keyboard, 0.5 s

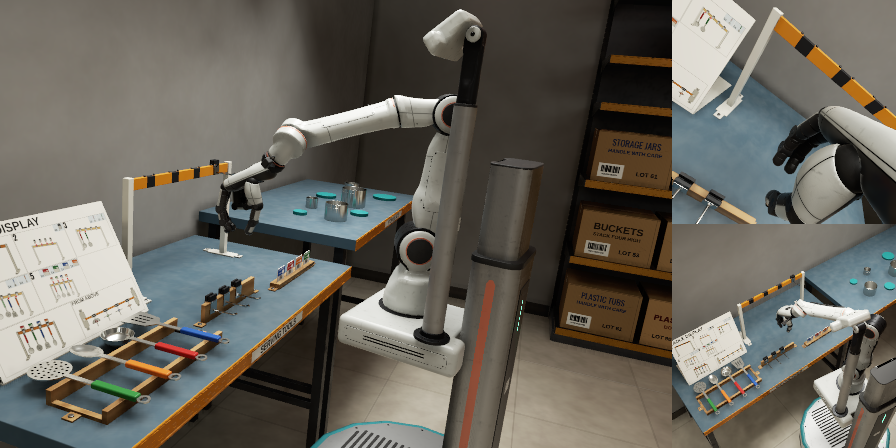R -229 394 1527, 1 100 2, -94 1 34, 36, tips 21 38 176, 34 95 178, 9 95 178, -14 57 94, -31 55 84. Base. Camera 595, 2 23 97, 100 -10 0

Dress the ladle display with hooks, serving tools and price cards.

> d10 f81 s56
